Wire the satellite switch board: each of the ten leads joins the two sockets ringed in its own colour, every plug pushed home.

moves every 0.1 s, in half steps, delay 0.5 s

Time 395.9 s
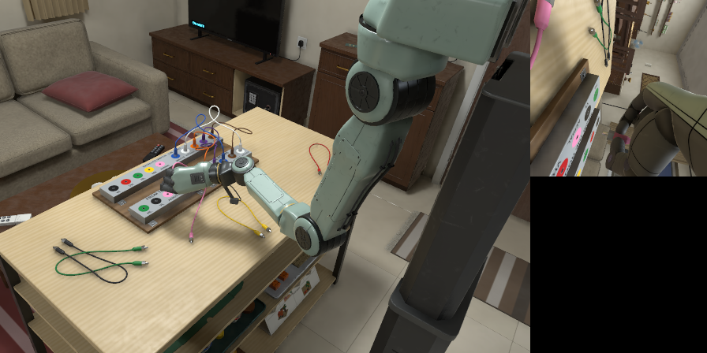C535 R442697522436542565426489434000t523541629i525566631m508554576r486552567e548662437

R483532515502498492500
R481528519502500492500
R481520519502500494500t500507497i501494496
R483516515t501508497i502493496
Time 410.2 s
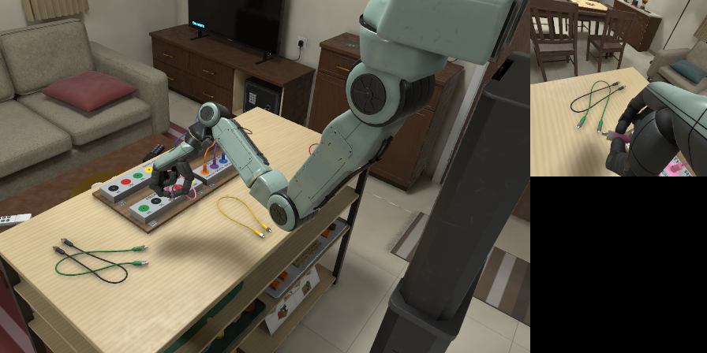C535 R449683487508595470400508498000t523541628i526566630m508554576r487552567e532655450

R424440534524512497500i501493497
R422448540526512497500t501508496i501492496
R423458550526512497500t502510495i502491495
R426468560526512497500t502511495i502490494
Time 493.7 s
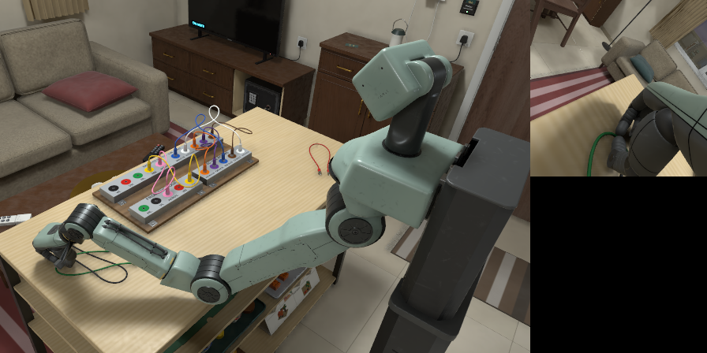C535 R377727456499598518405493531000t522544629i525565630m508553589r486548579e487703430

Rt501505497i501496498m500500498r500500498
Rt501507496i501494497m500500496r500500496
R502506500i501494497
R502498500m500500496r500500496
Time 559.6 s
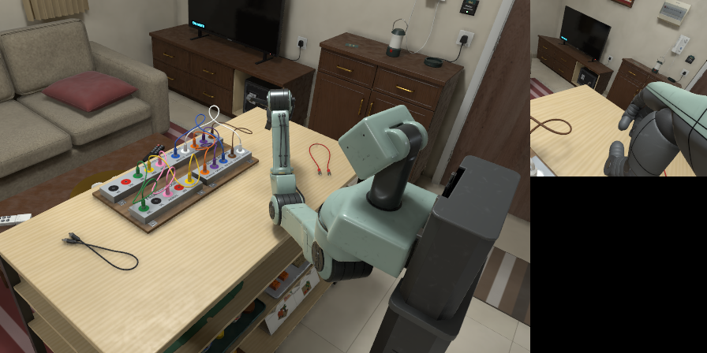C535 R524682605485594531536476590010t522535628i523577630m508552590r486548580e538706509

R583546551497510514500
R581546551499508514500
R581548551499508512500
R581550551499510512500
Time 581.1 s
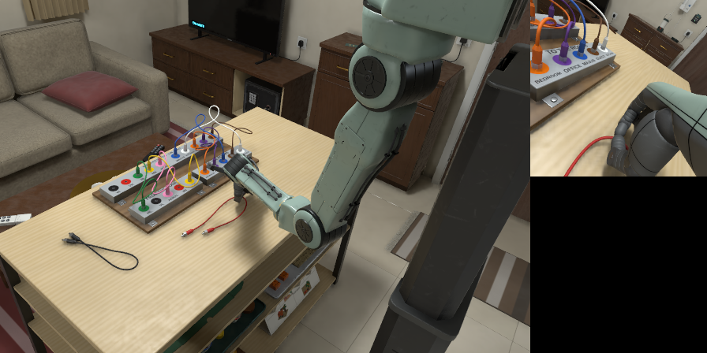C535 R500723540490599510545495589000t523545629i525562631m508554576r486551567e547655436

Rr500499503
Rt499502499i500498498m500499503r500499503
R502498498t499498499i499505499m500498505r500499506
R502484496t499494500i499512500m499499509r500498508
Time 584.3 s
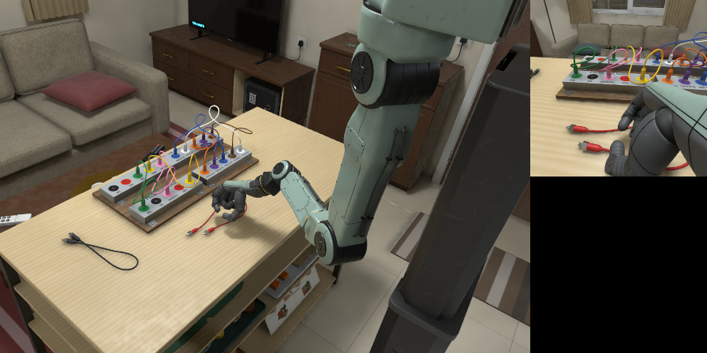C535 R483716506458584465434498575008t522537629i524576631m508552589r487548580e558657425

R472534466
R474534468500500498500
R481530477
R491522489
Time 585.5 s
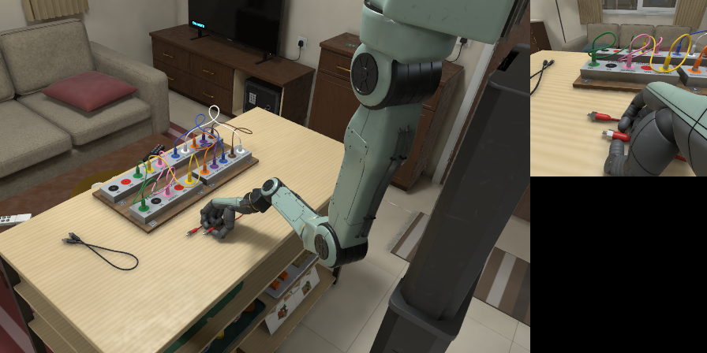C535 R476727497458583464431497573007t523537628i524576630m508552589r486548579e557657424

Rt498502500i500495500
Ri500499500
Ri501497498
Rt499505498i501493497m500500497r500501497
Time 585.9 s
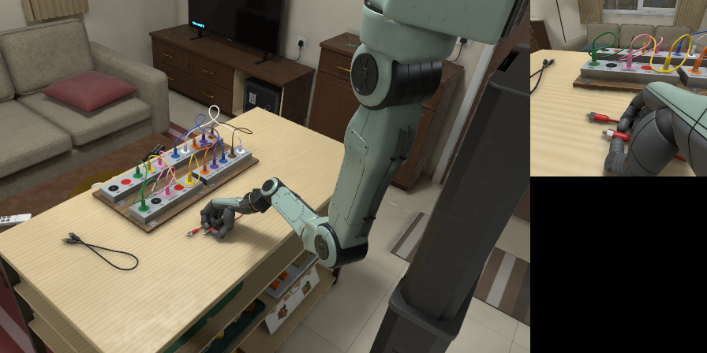C535 R476727497459584464431497573002t524540628i524571631m508552589r486548579e557657424

Rt500509496i502489495m500500496r500500496
Rt500510496i502489495
R500504496t499510496m500500496r500500496
R500496496t499511496i502490495m500500496
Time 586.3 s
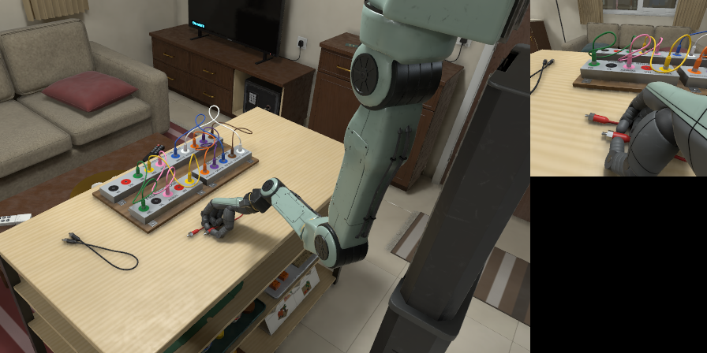C535 R476727497458584464431497573000t524541628i525569631m508552589r486548579e557657424

R500486496m500500496r500501497
R500476498t500510496m500500496r500501497
R500472500t500506497i500494497m500500496r500501497
R500474500t500505498i500495498r500501497
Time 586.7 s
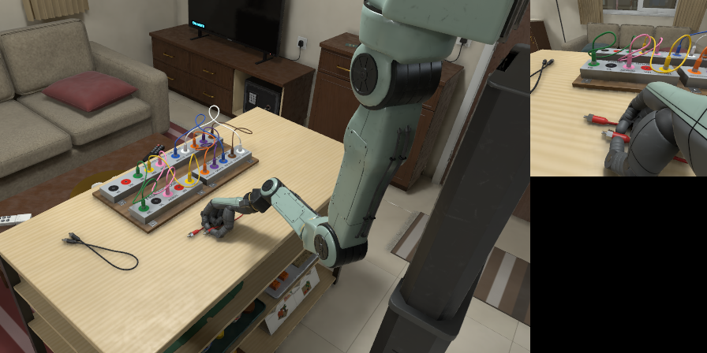C535 R476727497459584464431497573000t524542628i525566630m508552585r486548576e557657424

R500484500m500501497r500501497
R500494500r500501497
Rm500501498r500501498
hold
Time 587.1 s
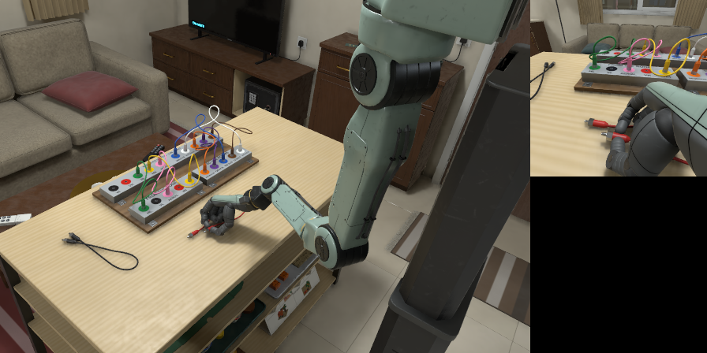C535 R476724497458583463431498573000t523542629i526566631m508552580r486550572e558657423

R500500502500498500500
R496492504506494502500
R491484510514490503500
R489476513522486503500
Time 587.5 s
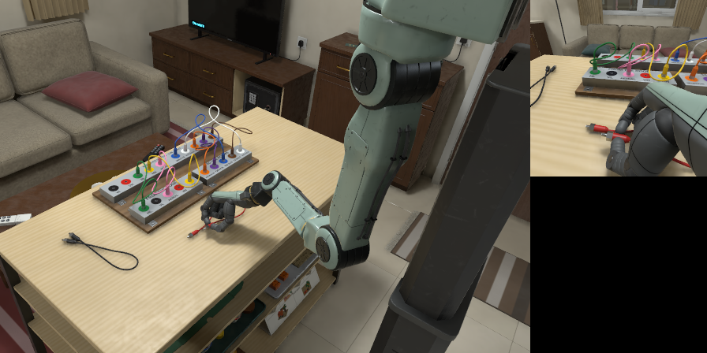C535 R476721497458583463431498573000t523541629i525566631m508553576r486551568e558657422

R487470517528482504500
R487468517530480506500
R485470519530480506500
R485470519530480504500t501507497i501493497m500501500
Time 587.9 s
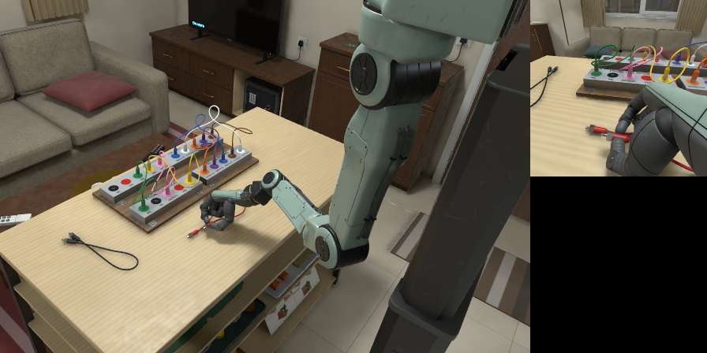C535 R476719497459584465429495570000t523541629i525566631m508553576r486551567e558657423

R485470519530480504500t500506497i500494497
R485472519530480506500
R487476519530480504500
R487478519532482504500t501507497i502493496
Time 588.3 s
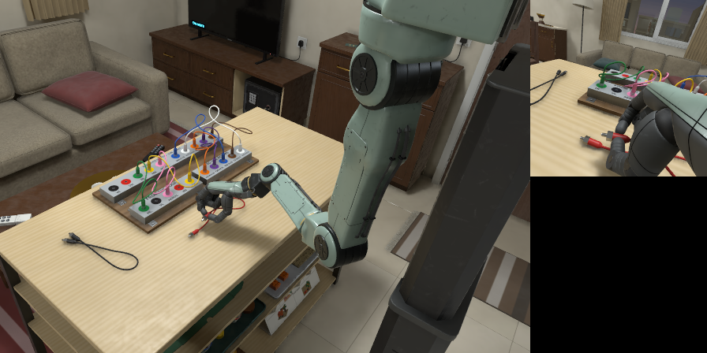C535 R473713501460589477421479557000t523541629i525566631m508553576r486551567e557657424

R485478519532482504500t500506497i501494497
R485480519530480504500t500507496i501493496
R485484519530480504500t500506497i500495497
R485486519530482504500t500507497i501494497
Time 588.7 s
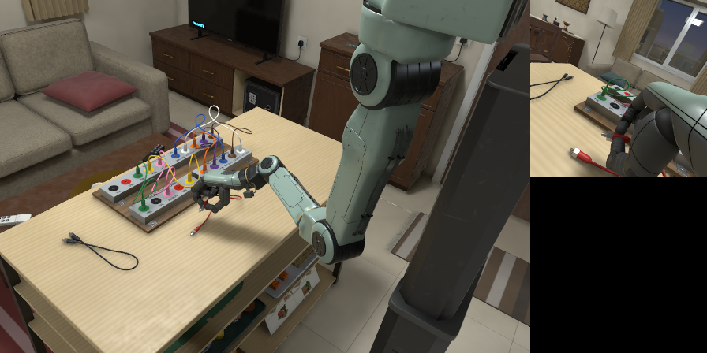C535 R470707507460591492414465538000t522541629i525566631m508554576r486551567e556657426

R485486519530482504500t501508497i502493496
R485488519532482502500t500506497i501495497
R485490517532480502500t500507497i501494497
R485492517530480504500t500506497
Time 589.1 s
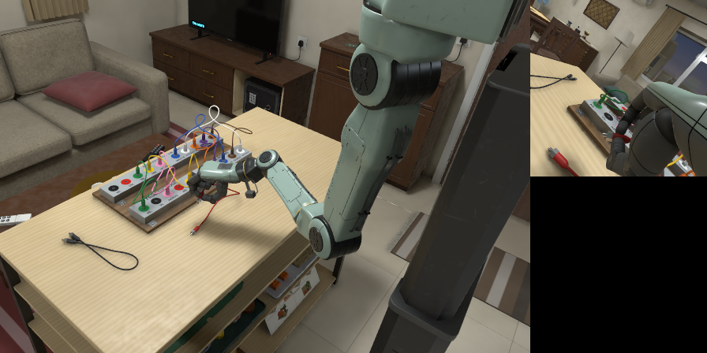C535 R466702512457590508411457515000t522541629i525566631m508554576r486551567e555657429

R487494519530482504500
R487496519532482502500t501508497i502492496
R487494519532482502500t500506497i501494497
R485496517530482502500
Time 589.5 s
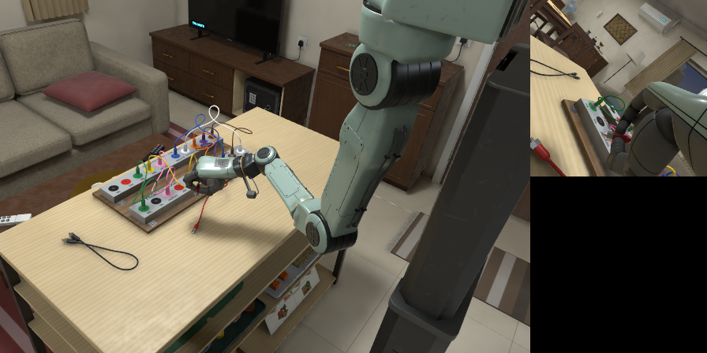C535 R463700516453585523412454491000t522541629i525566631m508554576r486551567e553656433

R485498517530482502500
R485498517532482504500i501495497
R487500519532482504500i501494497
R487500521532482502500i501495497
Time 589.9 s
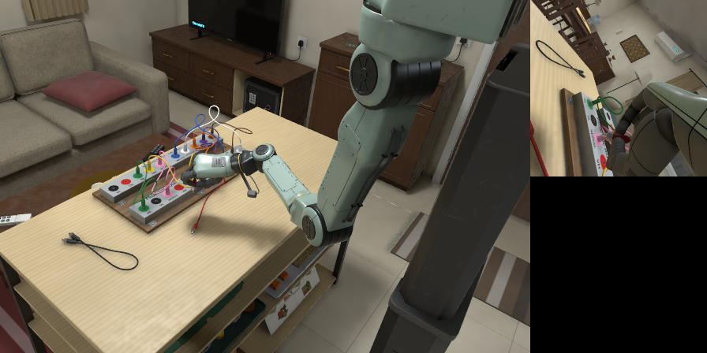C535 R459698521447577536415457468000t522541629i525566631m508554576r486551567e551655437

R487502519532482502500
R485502517532482502500
R485504517530482502500
R487502515524486501500
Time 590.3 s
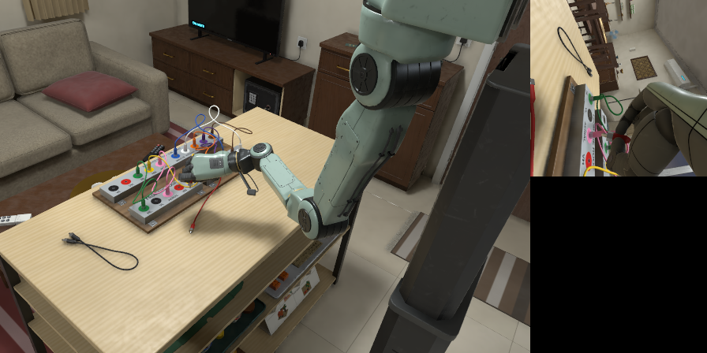C535 R456697525440566545422466447000t522541629i525566631m508554576r486551567e549654442

R493502512518490501500
hold
R500500500
hold
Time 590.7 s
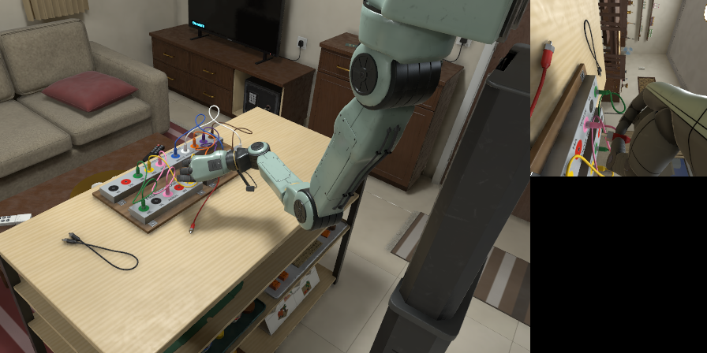C535 R452697530433553551431480430000t522541629i525566631m508554576r486551567e546653448

hold
hold
hold
Re500508498
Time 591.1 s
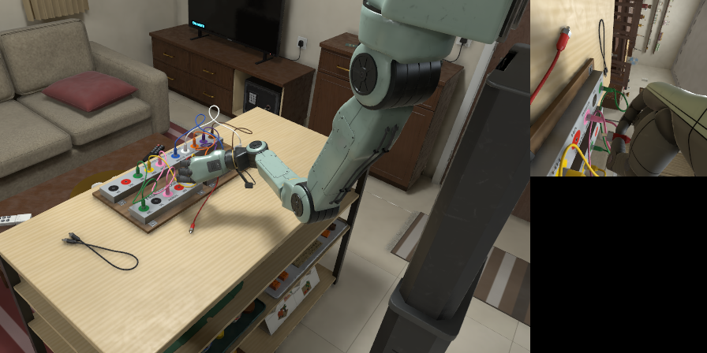C535 R451697532429547552436487424000t522541629i525566631m508554576r486551567e545651451

R500498500e502522496
Re502532494
Re502536494
Re502538496
Re502536496
R500500500e500532498
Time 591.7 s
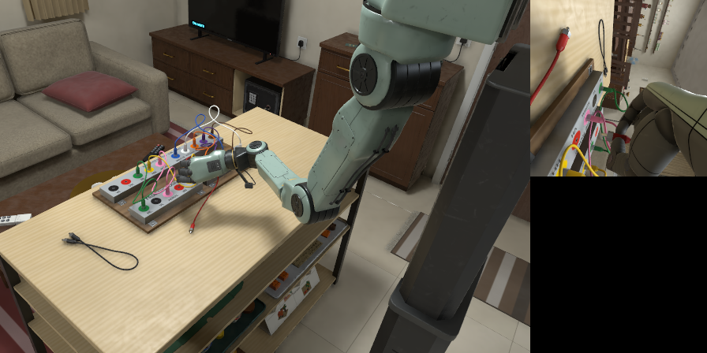C535 R451697532429547552436487424000t522541629i525566631m508554576r486551567e545652451

Re500524500
hold
hold
hold
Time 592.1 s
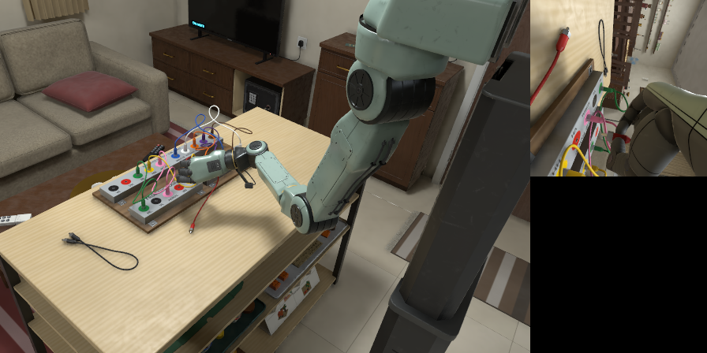C535 R451697532429547552436487425000t522541629i525566631m508554576r486551567e545659450

R500502500
hold
hold
R494514506500500496500
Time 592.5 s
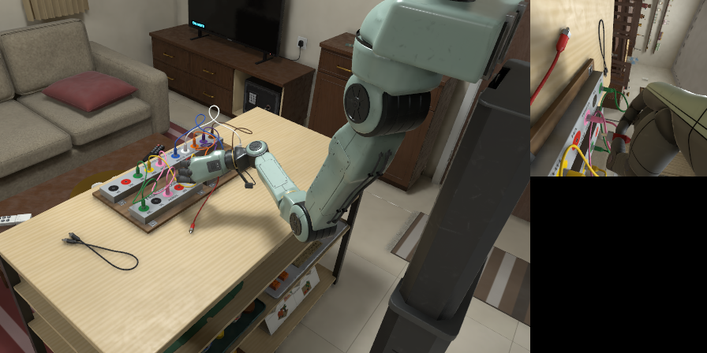C535 R451697532429547552436487425000t522541629i525566631m508554576r486551567e545665450

R487530509500498492500
R481534515501498490500
R477530517501500490500i501494497
R477522517500500494500
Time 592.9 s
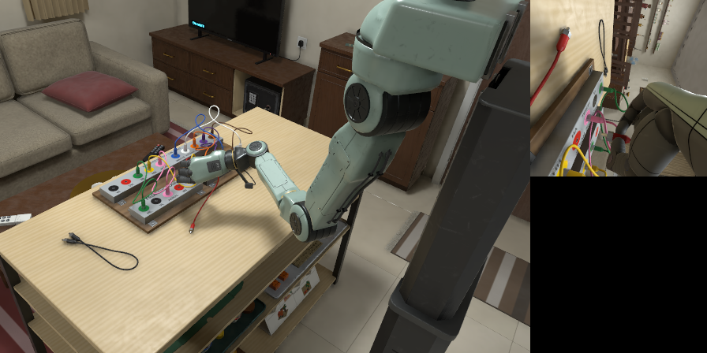C535 R451697532429547552436487424000t522541629i525566631m508554576r486551567e545664450

R481516515t501507497i502493496
R487512511t501508496i502492495
R492510508t501506497i501494497
R496510502
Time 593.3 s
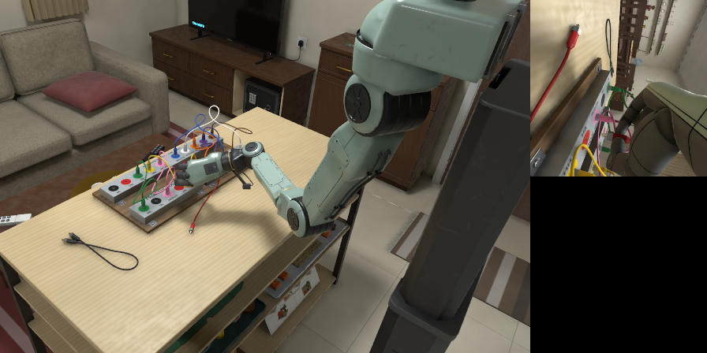C535 R448702534431550552436490424000t522541629i525566631m508554576r486551567e543663453

R498508500
R500508500
R500508500
R500508500
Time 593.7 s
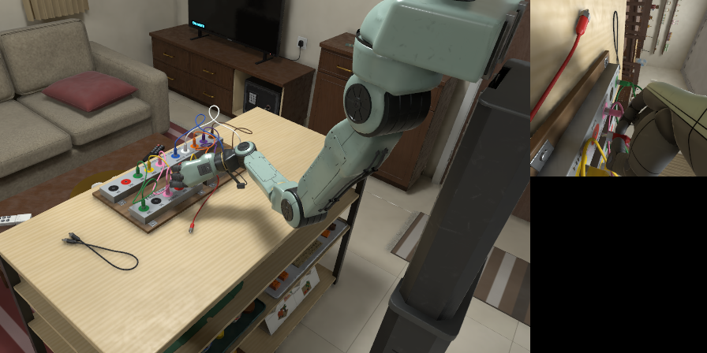C535 R444706537432552552436492424000t522541629i525566630m508554576r486551567e539660458

R498506500
hold
Rt500508497i501493497
Rt501509496i502492496
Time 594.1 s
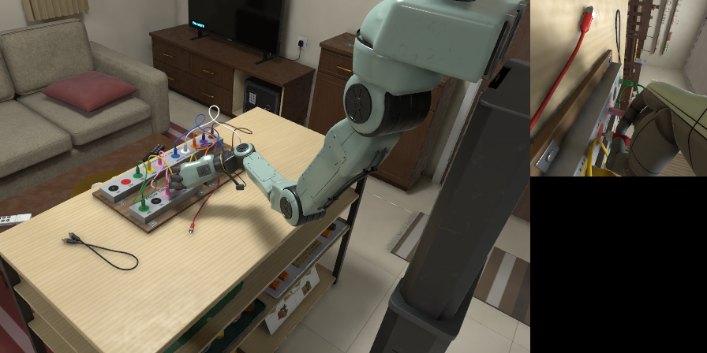C535 R443708538432552552436492424000t523541629i525566631m508554576r486551567e539660459

Rt501510496i502491496
Rt501513494i502489494
R500504500t502518491i503484490
R500506502t502519490
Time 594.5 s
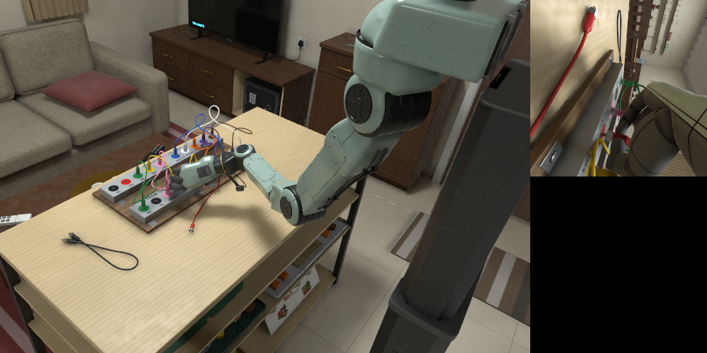C535 R443709538432552552436492424000t522541629i525566631m508554576r486551567e539660459

R500508502
R500512500i504483489
hold
hold
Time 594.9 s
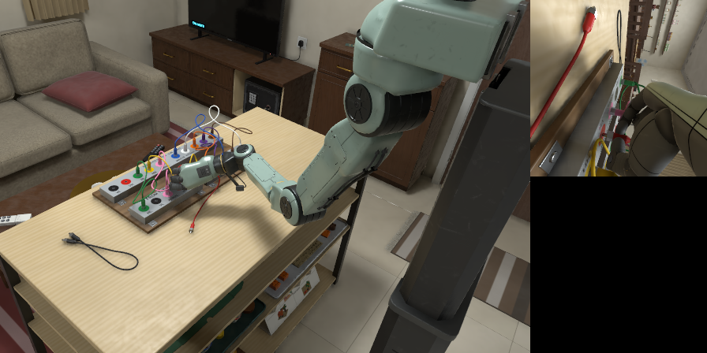C535 R443709538432552552436492424000t522541629i525566631m508554576r486551567e539660459

hold
hold
hold
R500514502t503520489i504481488
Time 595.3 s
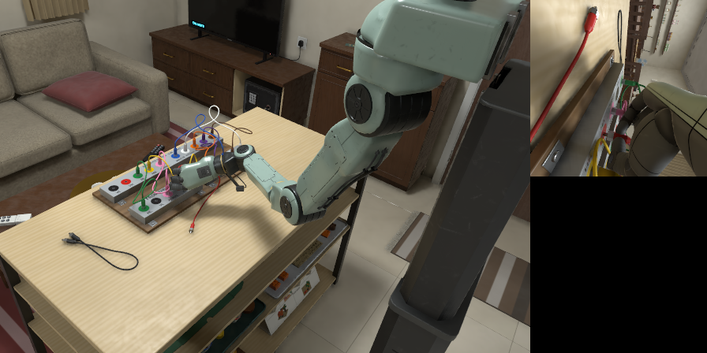C535 R444709538432552552436492424000t522542629i525566631m508554576r486551567e539660459

R502518502t504522488i505480487
R502522502i505479486
R502526502
R502528502t505522488
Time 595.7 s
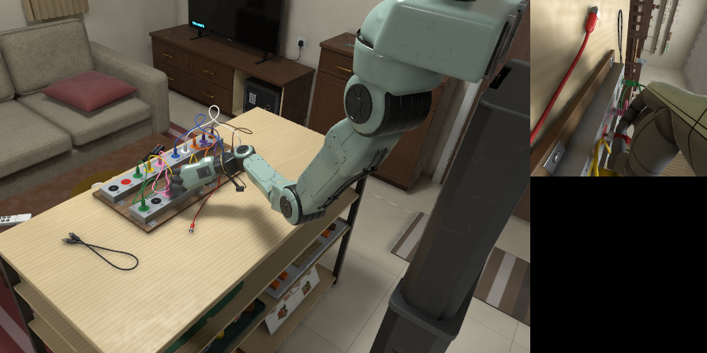C535 R443710538432552552436492424000t521542629i525566631m508554576r486551567e539660459

R504530504
hold
R502526502
R500518500
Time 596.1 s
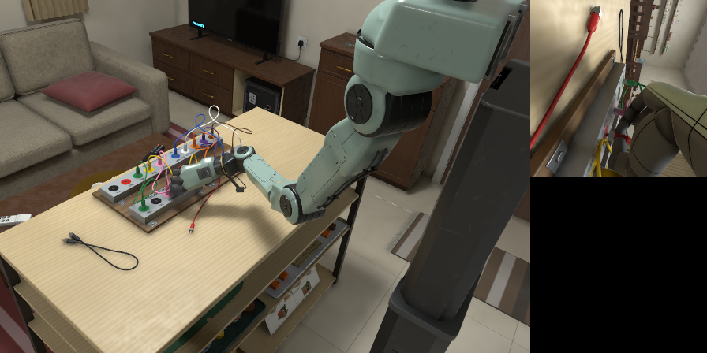C535 R444710538432552552436492424000t520543628i525566631m508554576r486551567e538659460

R500508500
R500506502
R500506502
hold
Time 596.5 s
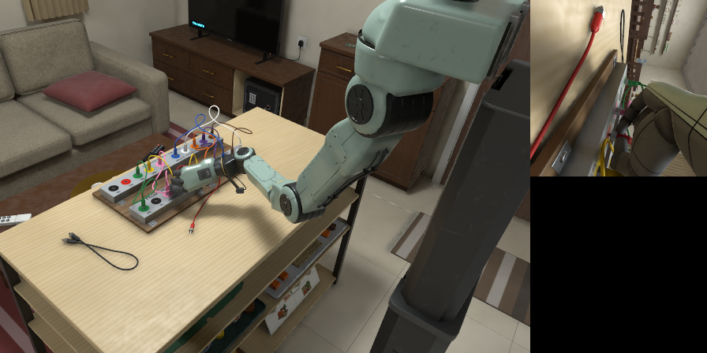C535 R444711538432551552436492424000t518544628i524568632m508554576r486551567e538659461

hold
hold
R500502500t506517490i504480487r500501499
R500498500t505513493i503484490m500500499
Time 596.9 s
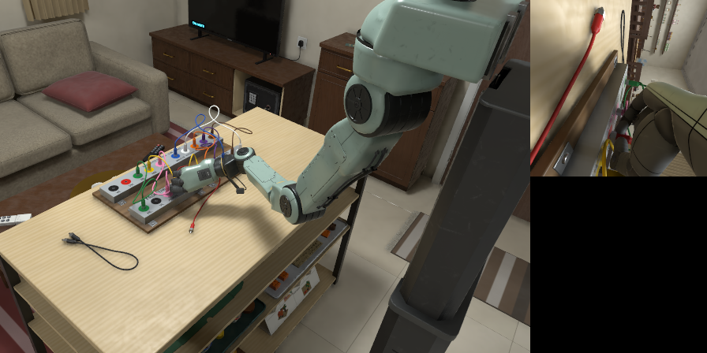C535 R444712538432552552436492424000t518544628i524567632m508554576r486551567e539659460

R500494500t504509495i502488493
R502490500t503507497i501490495
R502484500t502505498i500492496
R500480500m500500501
R500484502t501505498i501494497r500499501
Rm500499502r500499502
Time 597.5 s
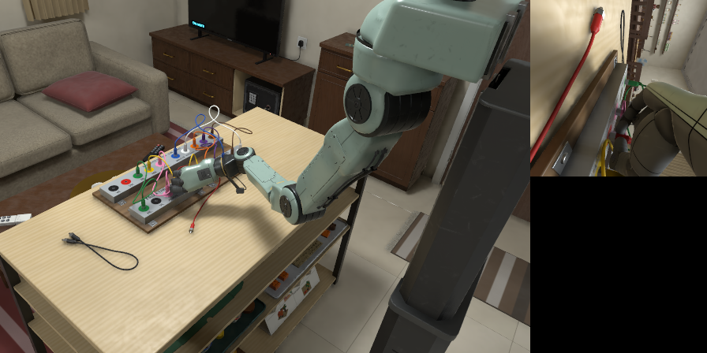C535 R444711538432552552436492424000t520544628i526567632m508554575r486552567e539659460

R500494502t500505498i501495497m500499502
Rm500499503r500499503
Rt499504498m500500503r500499503
R500492502508500506500m500500503r500499503
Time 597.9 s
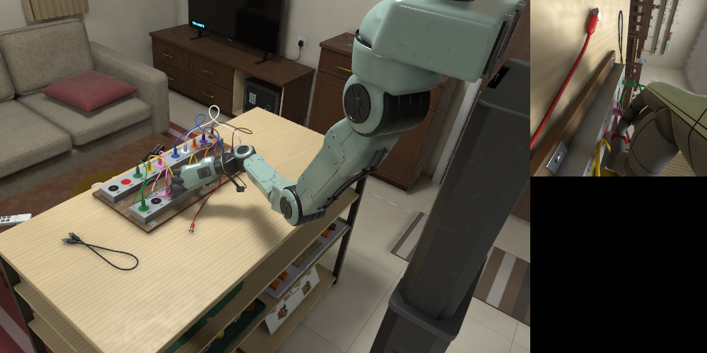C535 R444710538432552552436492424000t523542629i525566632m508554575r486552567e539660459

R498490504515502513500i501496497m500500503
R498492504517502513500r500499502
R498490504517502513500m500500502
R498492506512502509500i500496498
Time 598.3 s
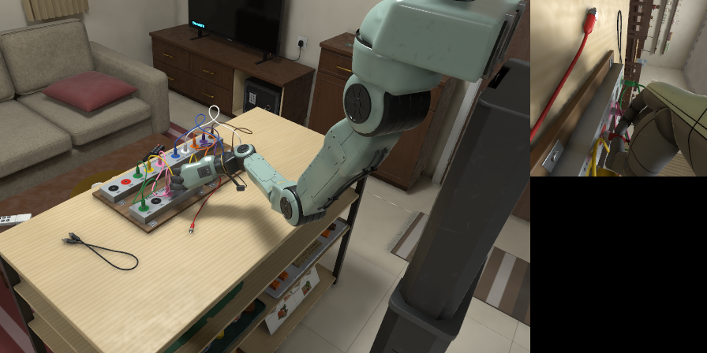C535 R444709538432552552436492424000t523542630i525566632m508553577r486551569e539660459

Rr500500501
Rm500499501
hold
Rt500504498i501495498m500500501
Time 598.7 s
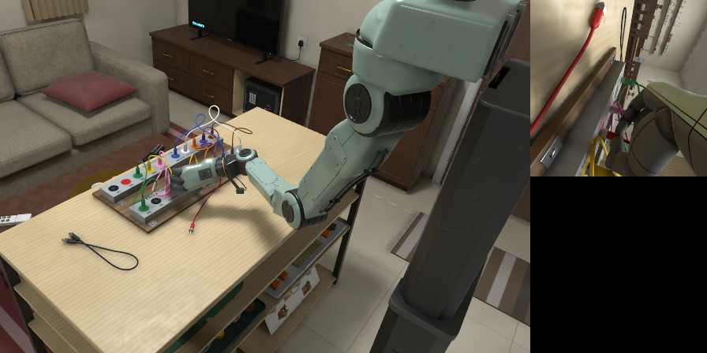C535 R444708538429543556436494424000t524542629i525566632m508553581r486550572e540661457

Rt501511495i502489494
Rt502518490i504482489m500501498r500500499
R500506502t503522487i505479486m500500496r500501497
R502510502
